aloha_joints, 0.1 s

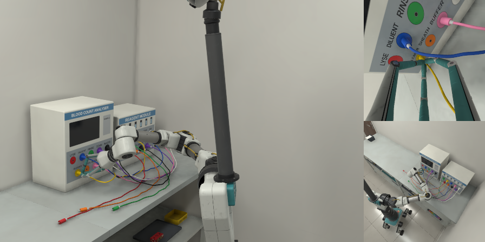R joints 100 65 -76 117 -135 84 69, 695 -331 984, 77 -28 -57, -54 20 -82, 0, tips 0 -4 197, 7 2 198, -7 3 199. Torso joints 222. Base. Camera -3 1280 1660, 15 -96 -23, -98 -17 6
[1.749, 1.134, -1.318, 2.047, -2.358, 1.466, 1.211, 0.00, 0.000, -0.004, 0.197, 0.007, 0.002, 0.198, -0.007, 0.003, 0.199, 0.222, 0.000, 0.000, 0.000]

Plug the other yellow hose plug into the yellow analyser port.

[1.749, 1.132, -1.319, 2.047, -2.360, 1.468, 1.213, 0.00, 0.000, -0.003, 0.197, 0.000, 0.000, 0.196, 0.000, 0.000, 0.196, 0.221, 0.000, 0.000, 0.000]
